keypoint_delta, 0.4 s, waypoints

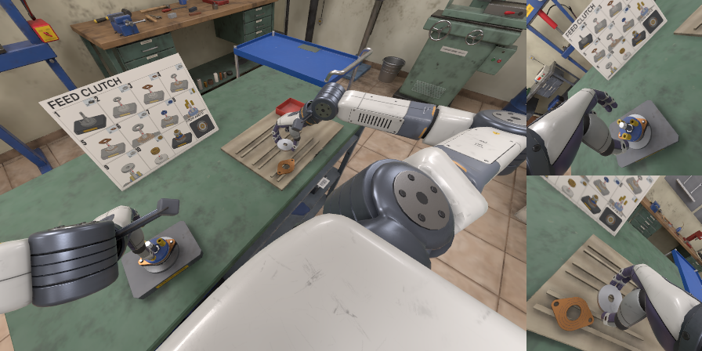R 78 475 521, -1 100 0, -74 0 68, 51, tips 14 12 124, 24 79 125, 6 78 125, -10 43 56, -22 42 51. L -259 420 159, -1 100 1, 62 2 -78, 66, tips 15 -6 124, 24 -87 125, 7 -87 125, -10 -40 66, -21 -39 59. Base. Camera 549, 0 78 62, 100 0 0

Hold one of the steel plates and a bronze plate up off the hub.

R564507512491500512512500489t501519497i499491499m500490498r500499500l501499501 L500500500t500500500m500500500r500500500l500499499 B500500500
